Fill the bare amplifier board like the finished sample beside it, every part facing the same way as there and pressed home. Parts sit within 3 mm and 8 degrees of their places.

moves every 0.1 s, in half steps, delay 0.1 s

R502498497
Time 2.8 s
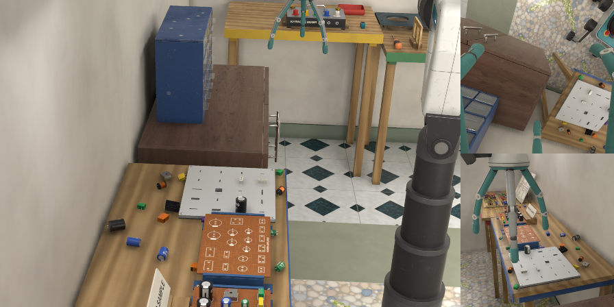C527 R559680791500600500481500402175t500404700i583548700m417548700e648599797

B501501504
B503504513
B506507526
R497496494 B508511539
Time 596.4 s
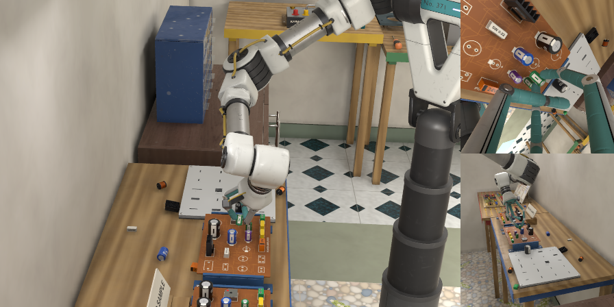C527 R513739625482579559493439579035t500546664i511505699m488504699e517658667

R517532445539494492500e591490343
R513536461523496497500
R506528481510498499500
R504518493
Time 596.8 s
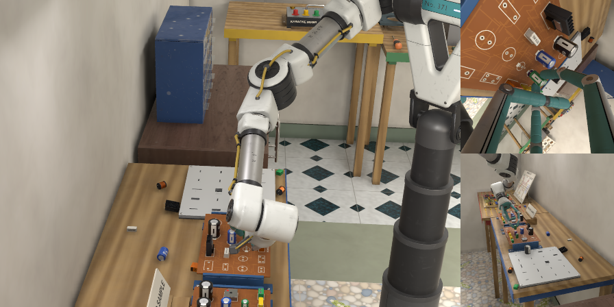C527 R517743615482561577487421560035t500546664i512505699m488504699e532655637

hold
hold
hold
hold
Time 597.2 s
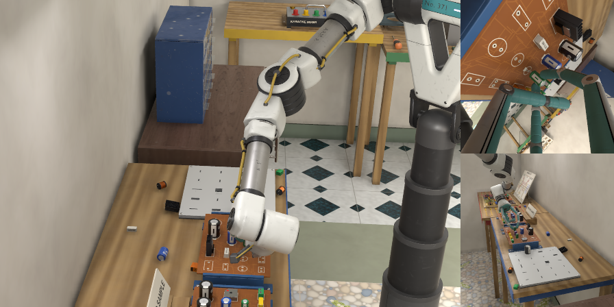C527 R517746614482560578487420559035t500546664i512505699m488504699e535656634

R504500500497498498500
R506502501493498496500
R505502503
R503502502
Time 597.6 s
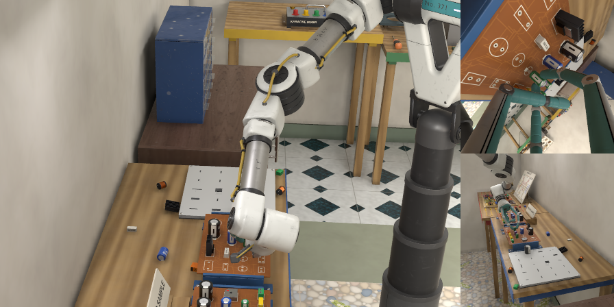C527 R517746614482562577485421560035t500546664i512505699m488504699e534656635

R503504499
hold
R504504498
R503506499
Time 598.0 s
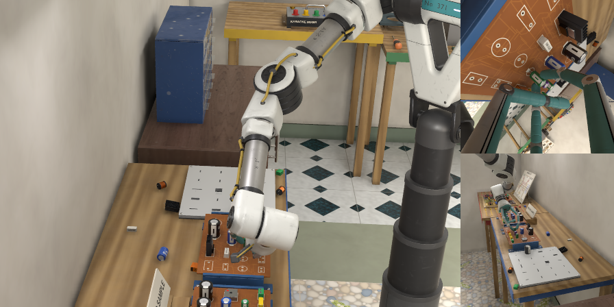C527 R517747614483563576485422561035t500546664i511505699m488504699e534656636

hold
hold
hold
R503504499
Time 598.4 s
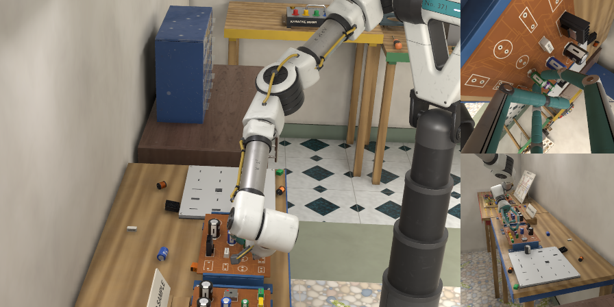C527 R517748613483563576485422561035t500546664i511506699m488506700e534656635

R503506499
R503506499
hold
hold
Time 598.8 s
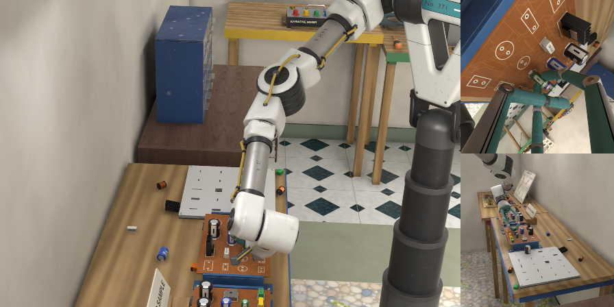C527 R517748613483563576485422561036t500546664i511508699m488507700e535656635

R503504502
hold
hold
Rt500480517
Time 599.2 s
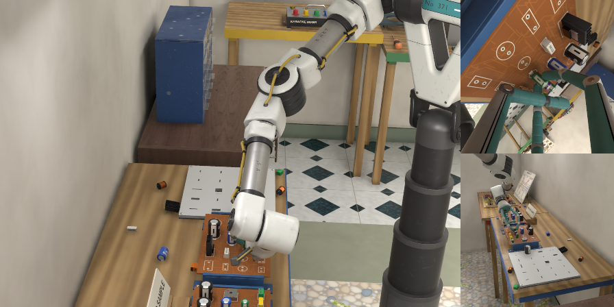C527 R517749613483563576485422561037t500546664i511508699m488508700e535656635

hold
Rt500480516
Rt500480513
Rt500483511
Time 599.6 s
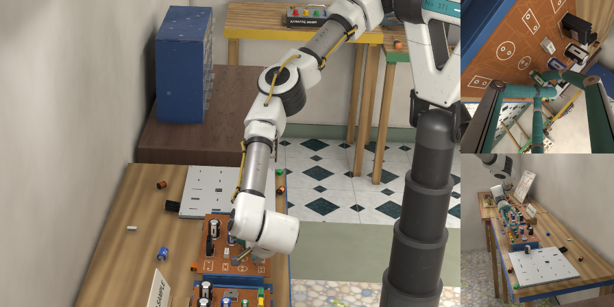C527 R517749613483563576485422561023t500526682i511508699m488508700e535656635

hold
Rt500483510
hold
hold
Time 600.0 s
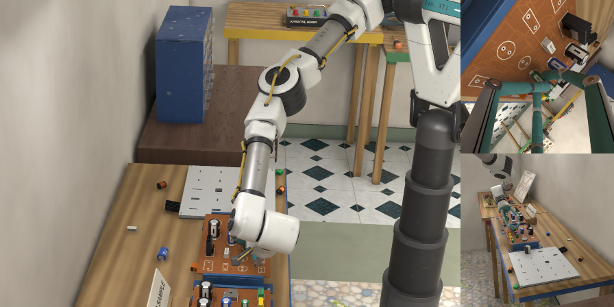C527 R517748613483563576485422561017t500516688i512508699m488507700e535656635

Rt500485507
Rt500479509m514497496
Rt500475510i487497496m513499496
hold
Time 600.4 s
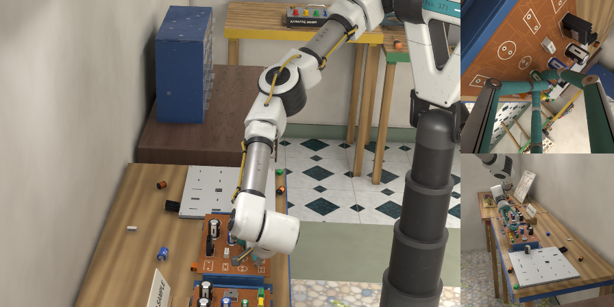C527 R517748613483563576485422561014t500514690i512506699m488504700e535656635

Rt500475510i487498496m513500496
Rt500518487i487499496
Rt500520487m513501496
Rt500518488
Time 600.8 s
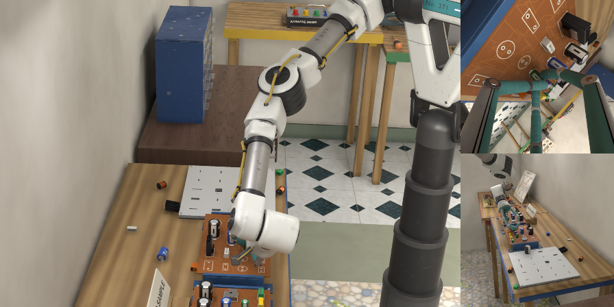C527 R517748613483563576485422561013t500514690i511505700m488504700e535656635

Rt500507495i487497495m513498496
Ri487496495
Rm513497496
hold
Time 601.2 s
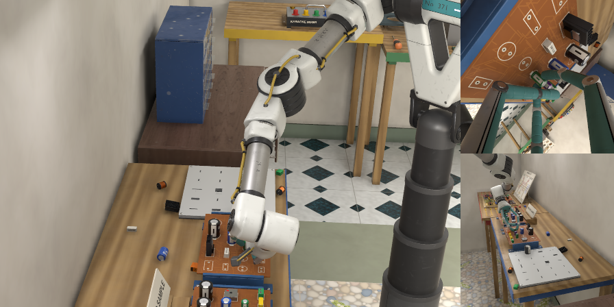C527 R517749613483563576485422561027t500532677i511507699m488506700e535657635

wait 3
R501496503
R502492505
hold
R502492504
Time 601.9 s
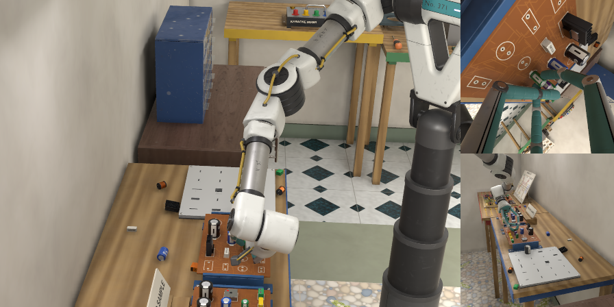C527 R517749613483563576485422561026t500533677i511506699m488505700e535656635

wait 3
Ri492499498m508500498
hold
hold
Rt500503498i501501500m499501500
hold
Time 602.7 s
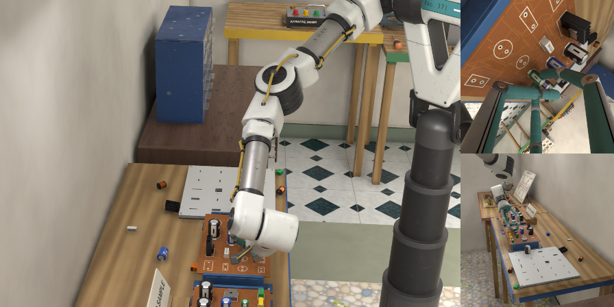C527 R517748614483563576485422561026t500533677i512504699m488503700e534656636

Rt500503498
Rt500503498i500502500m500502500
Rt500503498
Rt500503498i501501500m500502500
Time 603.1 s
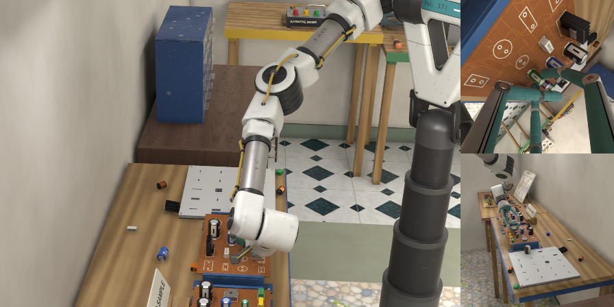C527 R517748614483563576485422561031t500536675i513505699m486504700e534656636

Rt500503497m499501500
hold
Rt500503497i501501500m499500500
Rt500503497m499501500
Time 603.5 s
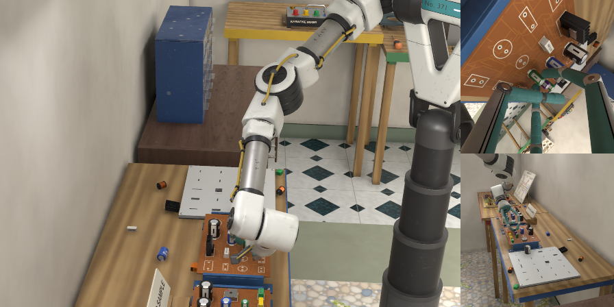C527 R517748614483563576485422561035t500540671i514506699m486505700e534656636

Ri501502500m500502500
Rt500502498m500503500
Rt500502498i501502500
hold
R500486500498498499500t500502496i506504500m494504500
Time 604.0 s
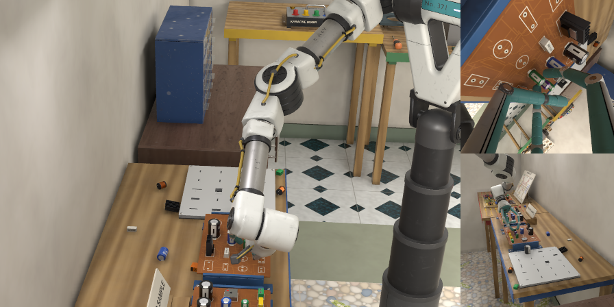C527 R517748614483563576485422561040t500544668i515508699m485508700e534656636

R496468500498498496500e476474505
R484450500492494486500e450452523
R474442501483486470500i501501500e428434546
R461442503471476454500e412430579
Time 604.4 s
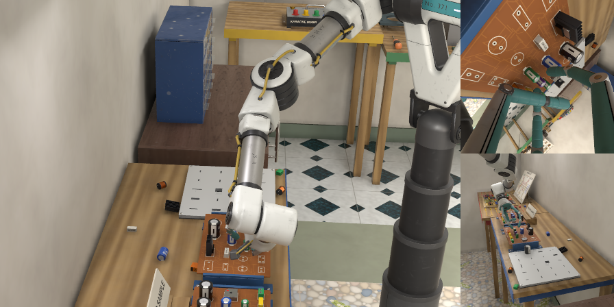C527 R516744613483565574482424562050t500546664i521512699m480512700e530652638

R450446504463470444500
R441454503456464440500
R435464502451460440500
R430476502449456444500
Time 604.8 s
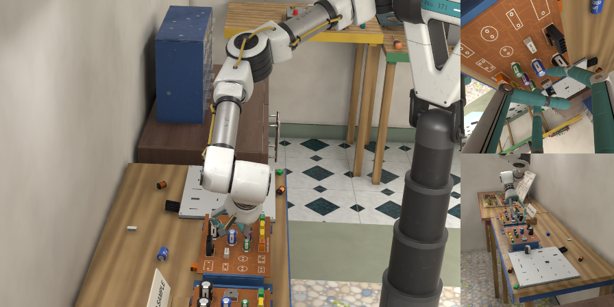C527 R508737613494581558451447569050t500546664i521512699m479512700e515641653

R427484503446454449500
R428496501444452452500
R430506502441452458500e487520596
R433520501439450461500
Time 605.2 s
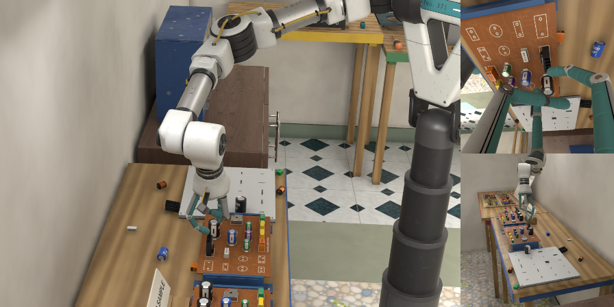C527 R497735611511595531422489562050t500546664i521512699m479512700e507638672

R436534503436450466500
R447550500442456472500
R466566499455468482500
R488572493471480490500
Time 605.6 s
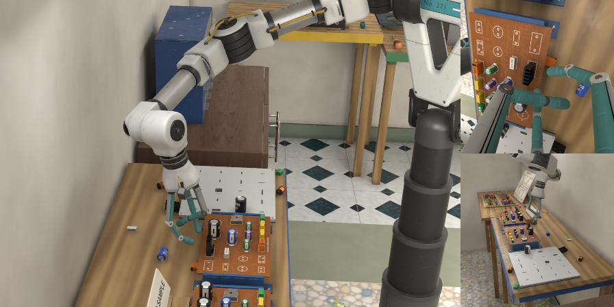C527 R487740609527596502410525535050t500546664i521512699m479512700e508644684

R507568492484490496500
R515550494
hold
R507508499
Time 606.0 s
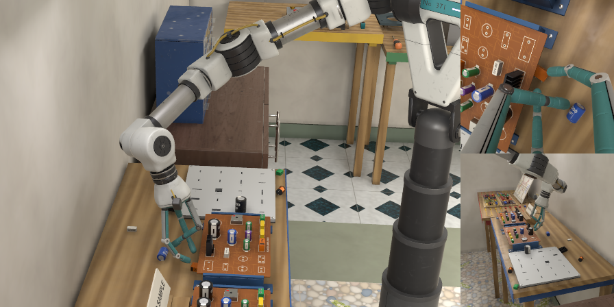C527 R486752608533594492409534524050t500546664i521512699m479512700e511651682

hold
hold
hold
hold
Re508518498
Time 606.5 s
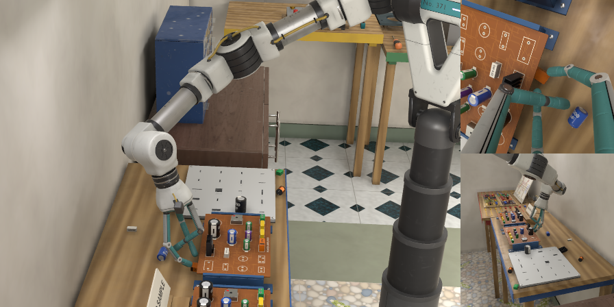C527 R487753608533594491409534523050t500546664i521512699m479512700e511652682

Re515530497
Re518536496
Re519534495
Re520534493
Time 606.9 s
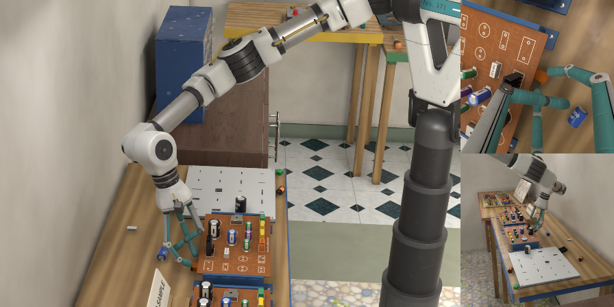C527 R487753608533594491409534523050t500546664i521512699m479512700e513656683

Re521534491
R503498499e521534491
Re520532489
R503496502e520530493
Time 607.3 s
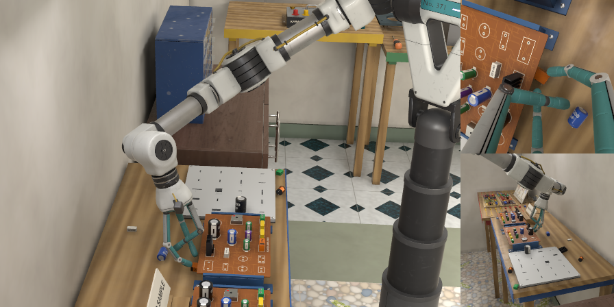C527 R487753607533594491409534523050t500546664i521512699m479512700e517662682

R499488513502510505500e513522517
R494482527503524511500e508516551
R488478550503544515500e505512593
R484480573501558519500e509512622
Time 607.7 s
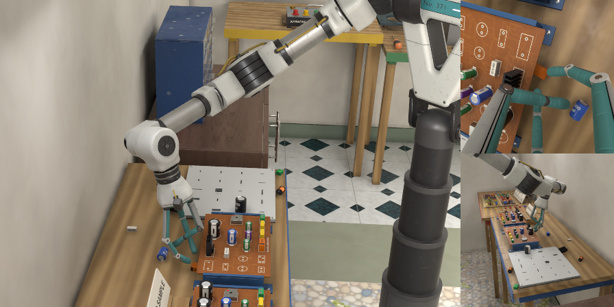C527 R485752610528595490410530531050t500546664i521512699m479512700e519666685

R479482598498570520500
R476484615495576520500
R475486626492580518500
R473490632488578516500
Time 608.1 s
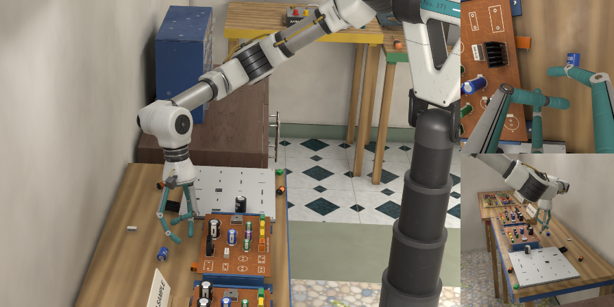C527 R480750626511598481427521565050t500546664i521512699m479512700e522667710

R474492635485576514500
R473494637481574512500e550448648
R473494637478574511500e553440638
R473496637474572509500
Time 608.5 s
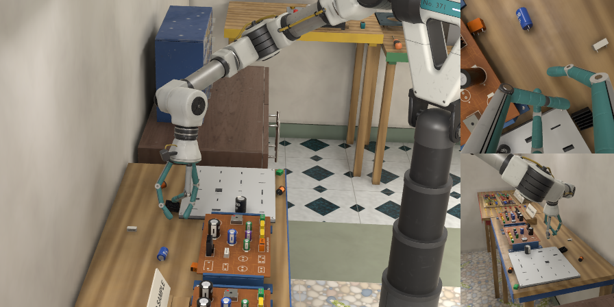C527 R474749649491595471461523589050t500546664i521512699m479512700e529660738

R472498634471570507500
R474500630469566506500
R475502626468564505500e552440578
R476504624466564504500
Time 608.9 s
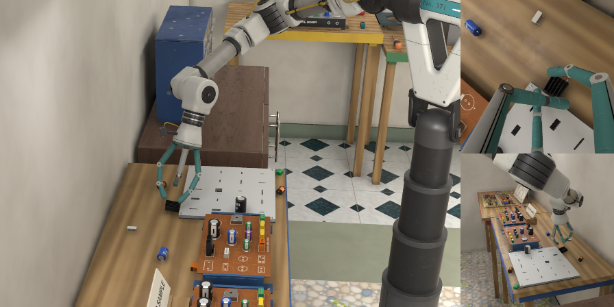C527 R467749671474589462498538592050t500546664i521512699m479512700e538647758

R476508624460564502500
R476510627455566502500
R478512621453564501500
R483512607454560499500
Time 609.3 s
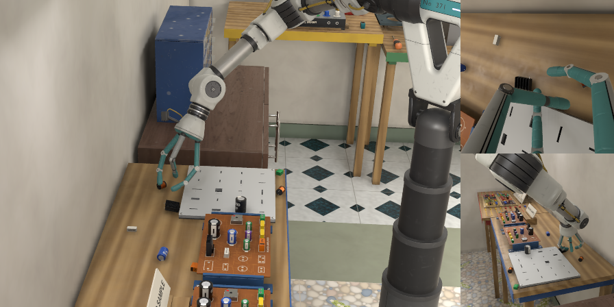C527 R461750691458579455530559575050t500546664i521512699m479512700e551645769

R490512579459548500500
R495514553466538499500
R498510529477524501500
R500504512
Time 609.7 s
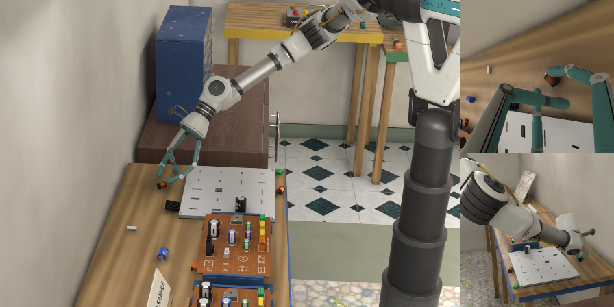C527 R458751704446568451548573548050t500546664i521512699m479512700e573662769

hold
hold
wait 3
R500496496
hold
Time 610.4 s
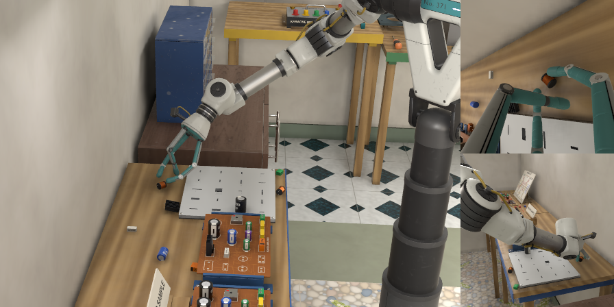C527 R458752705444566450549575544050t500546664i521512699m479512700e577667767

hold
hold
R501496498t500495506i498499500m502499500
Rt500484516
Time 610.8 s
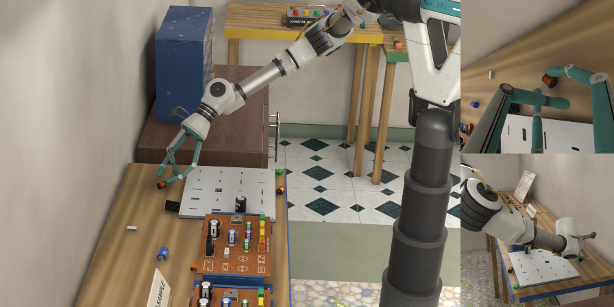C527 R458752705444566450549575544050t500546664i521512699m479512700e577667767

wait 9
R503498499
hold
hold
R502510501501502498500
